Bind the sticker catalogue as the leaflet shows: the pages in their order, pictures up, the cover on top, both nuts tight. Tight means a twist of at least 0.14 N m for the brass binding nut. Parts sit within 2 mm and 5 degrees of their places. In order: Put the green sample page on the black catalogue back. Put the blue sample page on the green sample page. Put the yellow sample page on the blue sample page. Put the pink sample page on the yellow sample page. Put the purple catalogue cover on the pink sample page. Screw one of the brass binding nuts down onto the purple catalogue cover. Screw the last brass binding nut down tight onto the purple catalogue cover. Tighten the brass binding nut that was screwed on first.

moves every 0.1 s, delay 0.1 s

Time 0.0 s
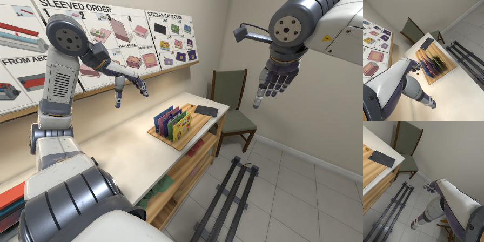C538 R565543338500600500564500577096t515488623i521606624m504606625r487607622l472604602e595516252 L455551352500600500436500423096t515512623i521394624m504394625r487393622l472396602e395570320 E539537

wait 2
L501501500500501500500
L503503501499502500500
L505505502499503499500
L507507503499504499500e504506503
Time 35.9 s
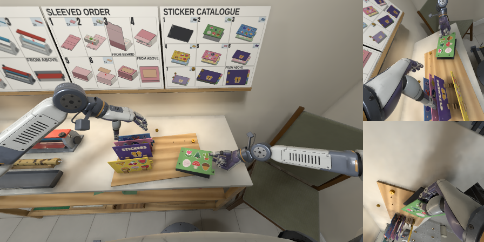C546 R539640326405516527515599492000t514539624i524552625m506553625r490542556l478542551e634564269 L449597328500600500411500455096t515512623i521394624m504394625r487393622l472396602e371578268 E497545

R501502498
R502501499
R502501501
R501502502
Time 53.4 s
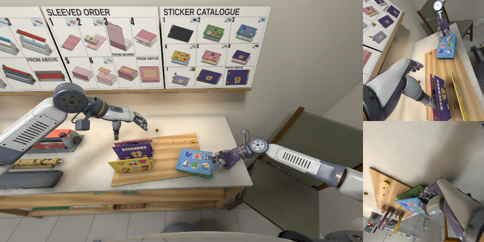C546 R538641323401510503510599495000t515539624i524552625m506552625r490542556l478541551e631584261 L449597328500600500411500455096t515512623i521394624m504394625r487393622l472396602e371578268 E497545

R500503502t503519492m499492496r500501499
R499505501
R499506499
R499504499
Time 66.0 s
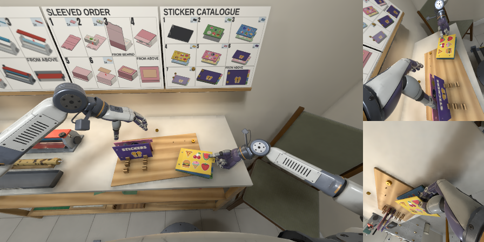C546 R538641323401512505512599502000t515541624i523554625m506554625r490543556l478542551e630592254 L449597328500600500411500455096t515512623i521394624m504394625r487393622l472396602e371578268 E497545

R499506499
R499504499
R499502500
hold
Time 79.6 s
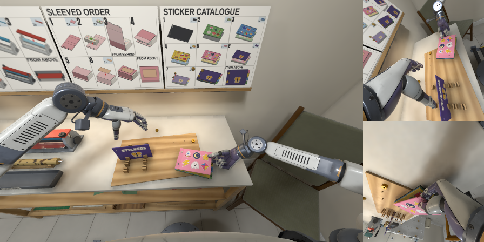C546 R537642324401513506513599489000t516540624i524552626m507553624r490543556l478542551e632580265 L449597329500600500411500455096t515512623i521394624m504394625r487393622l472396602e370578268 E497545

hold
R498502499
R497502499
R498503499
R499503498
R500503499
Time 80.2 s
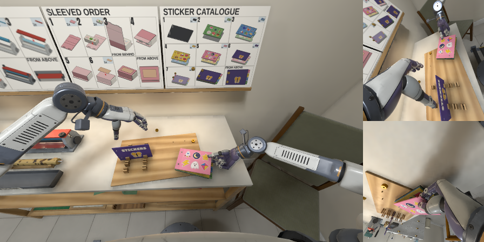C546 R537642324401513506513599490000t516540625i525552626m507553624r490543556l478542551e631580265 L449597329500600500411500455096t515512623i521394624m504394625r487393622l472396602e370578268 E497545

R500503501
R499503502
R498503502
R497502500
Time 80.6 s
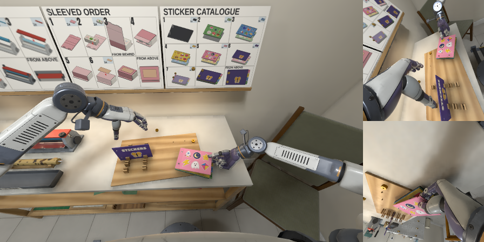C546 R538642324401513506513599489000t516540625i525552626m507553624r490543556l478542551e632580265 L449597329500600500411500455096t515512623i521394624m504394625r487393622l472396602e371578268 E497545

R498502499
hold
hold
R498498499
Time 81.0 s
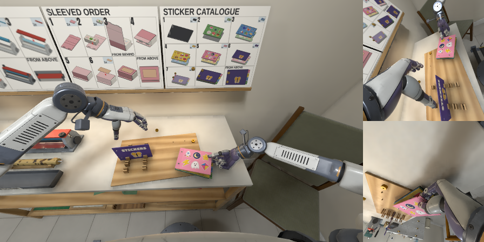C546 R537642324401513506513599489000t516540625i525552626m507553624r490543556l478542551e631580265 L449597329500600500411500455096t515512623i521394624m504394625r487393622l472396602e370578268 E497545

R498493499
R498489500500500499500
R500486501501500498500
R501488500501500497500
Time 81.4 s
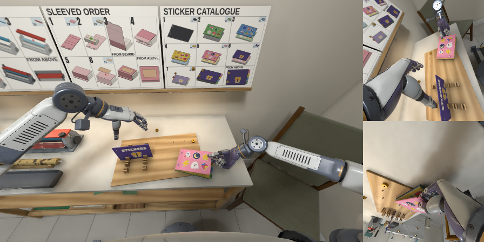C546 R537640323401514506513599489000t516540625i525553626m508554625r490543556l478542551e632579264 L449597328500600500411500455096t515512623i521394624m504394625r487393622l472396602e371577268 E497545

R501492500501500497500
R500496500500500498500
hold
hold
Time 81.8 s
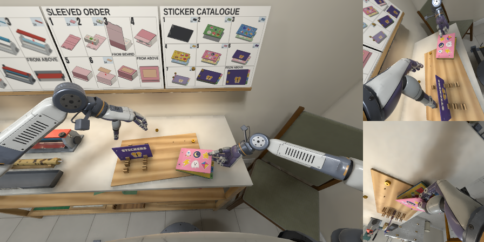C546 R537636324402518506517598490000t516540625i525553626m508554625r490543556l478542551e633577264 L449597328500600500411500455096t515512623i521394624m504394625r487393622l472396602e371577268 E497545

hold
R500494500
R500490500
R501495500500500504500
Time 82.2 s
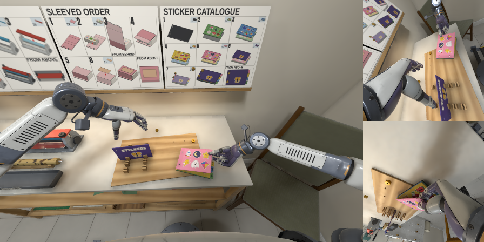C546 R537635324402518506517598490000t516540625i525552626m508554625r490543556l478542551e633576264 L449597328500600500411500455096t515512623i521394624m504394625r487393622l472396602e371577268 E497545

R502504500500499509500
R502509500500499509500
R501508501500500507500
R500505500
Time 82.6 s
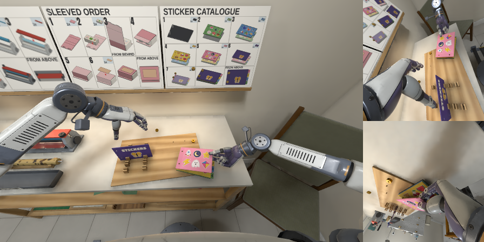C546 R537636324400508505508599490000t516540625i525552626m507554624r490543556l478542551e633577263 L449597328500600500411500455096t515512623i521394624m504394625r487393622l472396602e370578268 E497545

hold
hold
hold
R501503500500500502500
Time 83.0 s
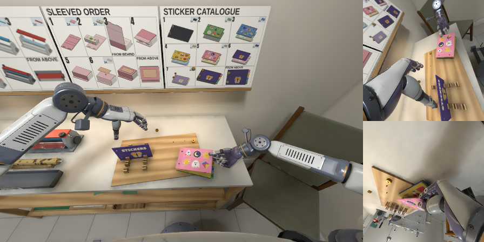C546 R537636324400506505506599490000t516540625i525552626m507554624r490543556l478542551e633579263 L449597328500600500411500455096t515512623i521394624m504394625r487393622l472396602e371577268 E497545

R501505500500501503500
R500506499500501503500
R499506499
hold
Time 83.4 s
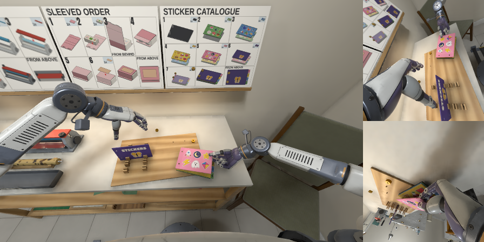C546 R538638323400503506502599490000t516540625i525552626m507554624r490543556l478542551e632580262 L449597328500600500411500455096t515512623i521394624m504394625r487393622l472396602e371577268 E497545

R499503499
hold
R500502498
R502502499
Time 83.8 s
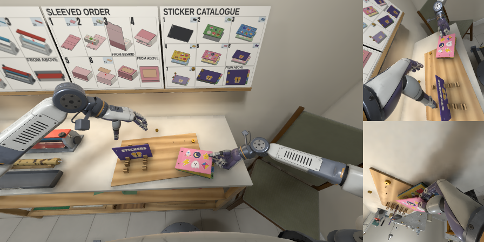C546 R537639323400503506503600490000t516540625i525552626m507553624r490543556l478542551e632580262 L449597328500600500411500455096t515512623i521394624m504394625r487393622l472396602e371578268 E497545

R502502500
R501502502
R499503502t504524490m498492497
R498506501
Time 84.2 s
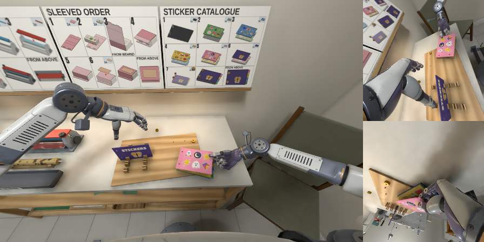C546 R538640323400503506503599490000t516540625i525552626m507553624r490543556l478542551e632580262 L449597329500600500411500455096t515512623i521394624m504394625r487393622l472396602e371578268 E497545

R497507500
R497505500
R498502500
hold
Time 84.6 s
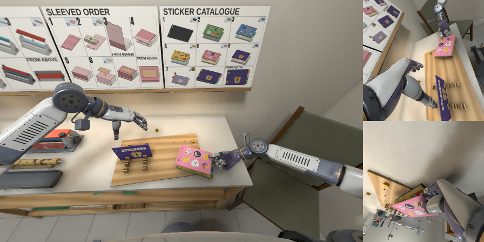C546 R538642324400503506503599490000t516541625i525553626m506554626r490543556l478542551e631581263 L449597328500600500411500455096t515512623i521394624m504394625r487393622l472396602e370578268 E497545

hold
R498497500500500498500
R498493500500499496500
R498488501500499495500
R499487501500498494500
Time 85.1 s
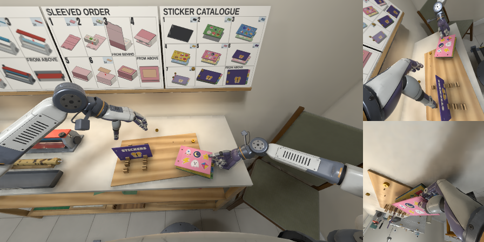C546 R538641323400507505506599490000t516541625i525553626m506554626r490543556l478542551e632580263 L449597328500600500411500455096t515512623i521394624m504394625r487393622l472396602e370578268 E497545

R500489501500498495500
R500492501500499496500
R500495501
hold
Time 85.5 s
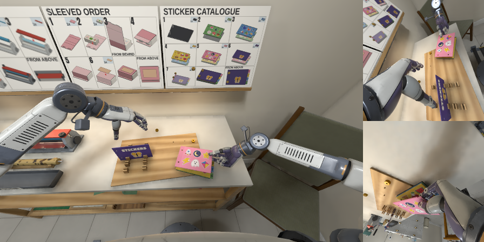C546 R537636324401514503514599490000t516541625i525553626m506554626r490543556l478542551e632578264 L449597328500600500411500455096t515512623i521394624m504394625r487393622l472396602e371577268 E497545

hold
hold
R500500500500499499500
R500499500501498497500
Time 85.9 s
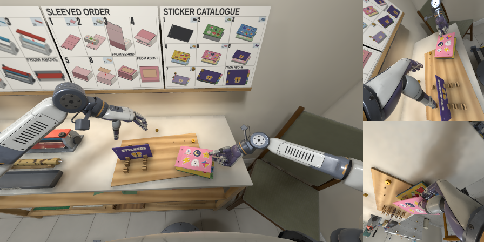C546 R538636324401515503514598490000t516541625i525553626m506554626r490543556l478542551e632577264 L449597328500600500411500455096t515512623i521394624m504394625r487393622l472396602e371577268 E497545

R500498501501498497500t504522490m499491495
R500498501500499498500e500495504
hold
hold
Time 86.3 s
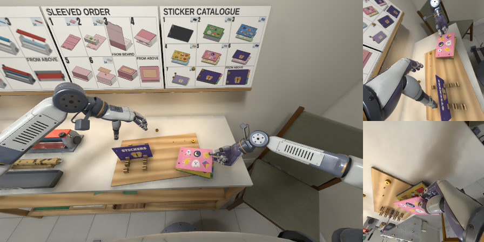C546 R538636324402519501518598491000t516541624i525553626m506554625r490543556l478542551e632577266 L449597328500600500411500455096t515512623i521394624m504394625r487393622l472396602e371578268 E497545

hold
hold
R501503499501501500500
R501505499
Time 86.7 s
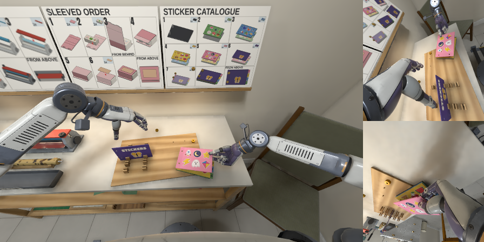C546 R538636324402519501518598491000t516541624i525553626m505554625r490543556l478542551e632576266 L449597328500600500411500455096t515512623i521394624m504394625r487393622l472396602e371578268 E497545

R500506499501501500500
R500506499
R499504499
R498502499
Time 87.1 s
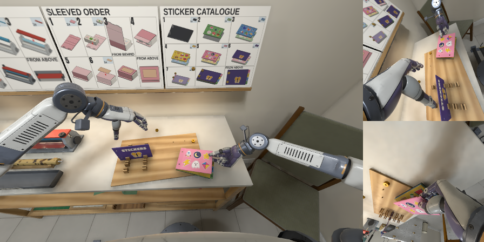C546 R538638324402519503518598492000t516541624i525553626m505554625r490543556l478542551e632577265 L449597328500600500411500455096t515512623i521394624m504394625r487393622l472396602e371578268 E497545

R499501499
R501501498
R503501499t503522491i496488495m500492496
R504502501
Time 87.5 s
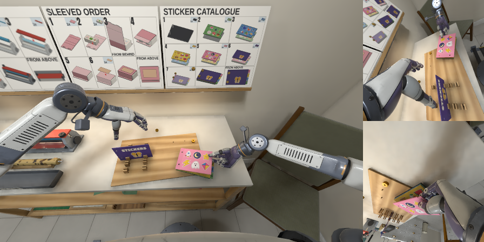C546 R538639323402519503518598492000t516541624i525553626m505554625r490543556l478542551e632577265 L449597328500600500411500455096t515512623i521394624m504394625r487393622l472396602e371578268 E497545

R502502503
R499503503
R498505501
R498506499
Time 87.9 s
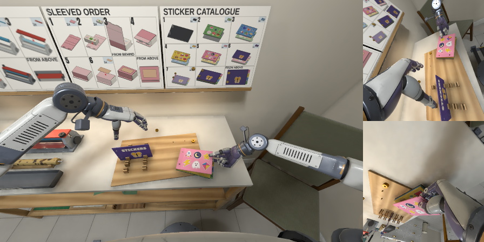C546 R538640324402519503518598492000t516541625i525553626m506554625r490543556l478542551e632577265 L449597328500600500411500455096t515512623i521394624m504394625r487393622l472396602e371578268 E497545

R499504499
hold
hold
hold
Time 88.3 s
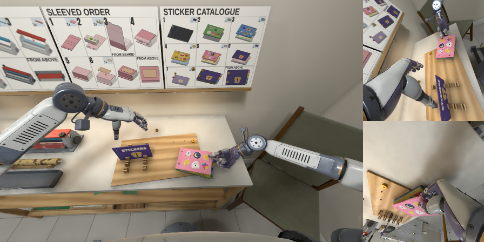C546 R538641324402519503518598492000t516541625i525553626m506554625r490543556l478542551e632578266 L449597329500600500411500455096t515512623i521394624m504394625r487393622l472396602e371578268 E497545

hold
hold
R499501500
hold
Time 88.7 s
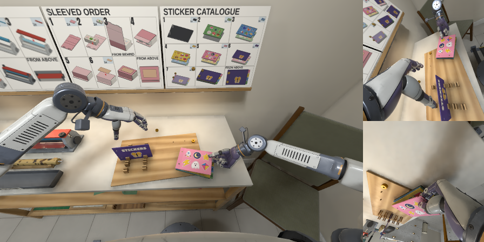C546 R538641324402519503518598492000t516541625i525553626m506554625r490543556l478542551e632578266 L449597328500600500411500455096t515512623i521394624m504394625r487393622l472396602e371578268 E497545

R498502499
R499502499
R500502498
R501502500
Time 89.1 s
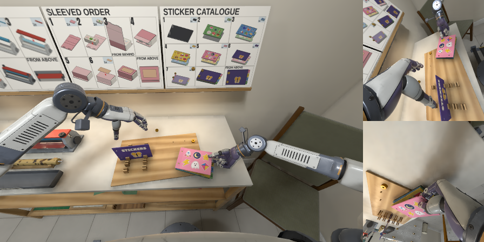C546 R538641324402519503519598492000t516541625i525553626m506554625r490543556l478542551e632578266 L449597328500600500411500455096t515512623i521394624m504394625r487393622l472396602e371578268 E497545

R501502501
R500502502
R499502502
R499501501
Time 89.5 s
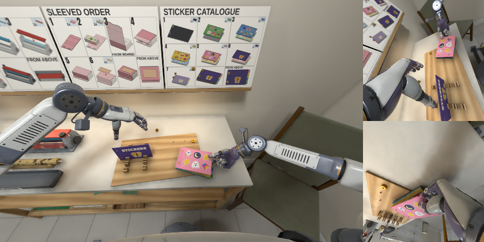C546 R538642324402519503518598492000t516541625i525553626m506554625r490543556l478542551e632578266 L449597329500600500411500455096t515512623i521394624m504394625r487393622l472396602e371578268 E497545

R499501500
hold
hold
hold
R500492500500500497500m499491495
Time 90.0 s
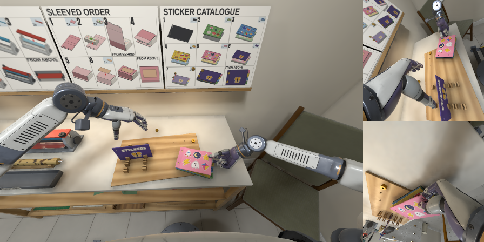C546 R538642324402519503519598492000t516541625i525553626m506554625r490543556l478542551e632578266 L449597329500600500411500455096t515512623i521394624m504394625r487393622l472396602e371578268 E497545

R501485500500500495500
R501489500500500496500
R499499500
R498503500
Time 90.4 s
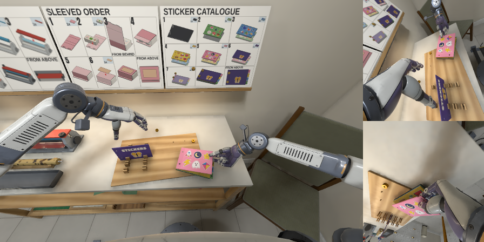C546 R538639324403524503523597492000t516541624i525553626m505554625r490543556l478542551e632576266 L449597328500600500411500455096t515512623i521394624m504394625r487393622l472396602e371578268 E497545

R498503499
R500502498
R501501497
R503501499
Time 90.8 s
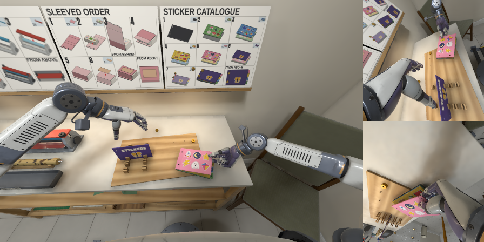C546 R538640323403524503524597492000t515541624i525553626m505554625r490543556l478542551e632577266 L449597328500600500411500455096t515512623i521394624m504394625r487393622l472396602e371577268 E497545

R504501501
R502502503
R499503503
R498505502
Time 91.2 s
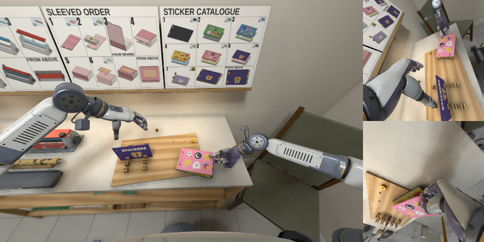C546 R539640323403524503524597492000t515541624i525553626m505554625r490543556l478542551e632577266 L449597328500600500411500455096t515512623i521394624m504394625r487393622l472396602e371578268 E497545

R498506500
R499505499
hold
hold
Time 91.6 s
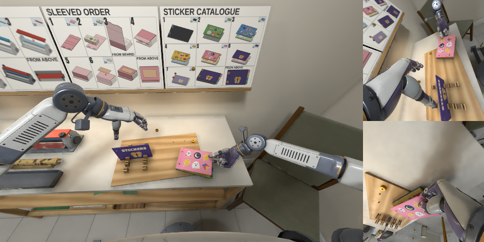C546 R538642324403524503524597492000t515541624i525553626m505554625r490543556l478542551e631578266 L449597329500600500411500455096t515512623i521394624m504394625r487393622l472396602e371578268 E497545

hold
R499497499
R499493499
R499489500500500499500t503521491i496487495
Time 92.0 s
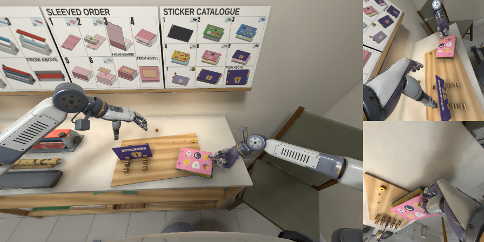C546 R538642324403524503524597492000t515541624i525553626m505554625r490543556l478542551e632578266 L449597328500600500411500455096t515512623i521394624m504394625r487393622l472396602e371578268 E497545

R500487501500501498500
R500490500500501497500
R500494500
R500497501500500499500
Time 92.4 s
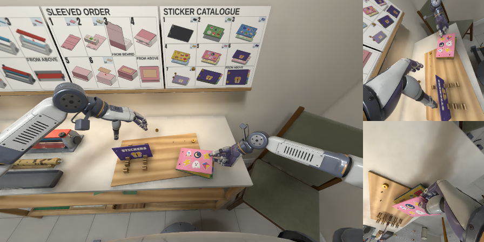C546 R538637324404527504526596492000t515541624i524553626m505554625r490543556l478542551e632576266 L449597328500600500411500455096t515512623i521394624m504394625r487393622l472396602e371578268 E497545

hold
R500500500
hold
hold
R500495500
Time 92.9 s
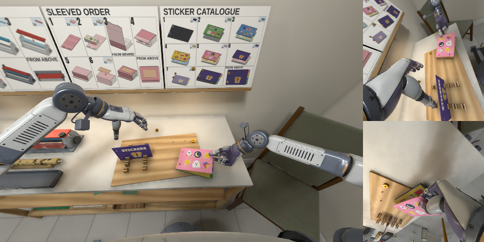C546 R538637324404528504527596492000t515541624i524553626m505554625r490543556l478542551e632575266 L449597328500600500411500455096t515512623i521394624m504394625r487393622l472396602e371578268 E497545

R500492500
R500494500500501501500
R500501499499502503500
R500505499499502504500
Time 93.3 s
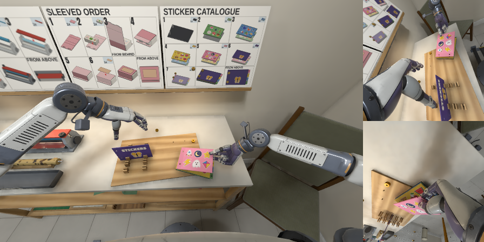C546 R538634324404527504526596491000t515541624i524552626m505554625r490543556l478542551e633575266 L449597328500600500411500455096t515512623i521394624m504394625r487393622l472396602e371578268 E497545

R500507500500501503500
R500505500
R500502500500500501500
hold
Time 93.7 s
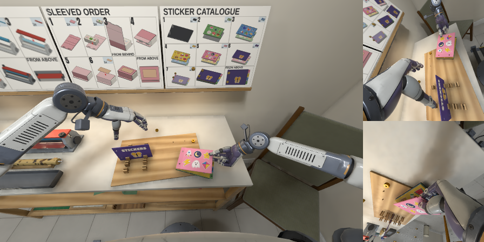C546 R538637324403523506523597491000t515541624i524552626m505554625r490543556l478542551e633576265 L449597328500600500411500455096t515512623i521394624m504394625r487393622l472396602e371578268 E497545

hold
R500503499499500503500
R501507499499501506500
R501508500
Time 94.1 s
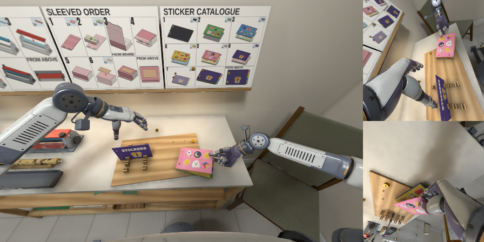C546 R538637323402520506520598490000t515541624i524552626m505554625r490543556l478542551e633576265 L449597328500600500411500455096t515512623i521394624m504394625r487393622l472396602e371578268 E497545

R500506501
R498503500
R498502498t502521491i497487494
R499502497
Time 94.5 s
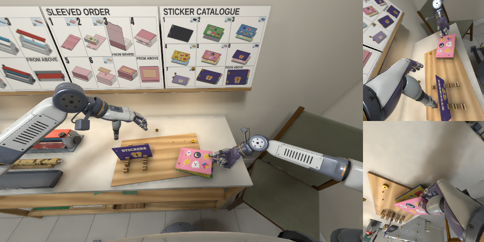C546 R538639324402518506517598490000t515540624i524552626m505554625r490543556l478542551e632577264 L449597328500600500411500455096t515512623i521394624m504394625r487393622l472396602e371578268 E497545

R502502496
R504501498
R504501501
R502502504
